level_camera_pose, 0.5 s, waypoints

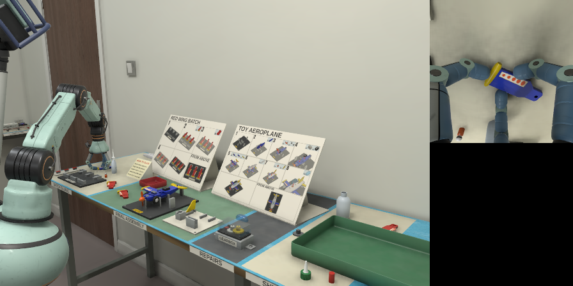R -584 517 1839, 0 100 1, 90 0 44, 35, tips 0 -25 133, 22 13 133, -22 13 133. Base. Camera 518, 0 21 98, 100 2 0
R354629710500600501590500544035t500500500i500500500m500500500 B500500500

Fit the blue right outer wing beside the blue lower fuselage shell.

R354625710500600501590500544019t500501499i495498497m505497497
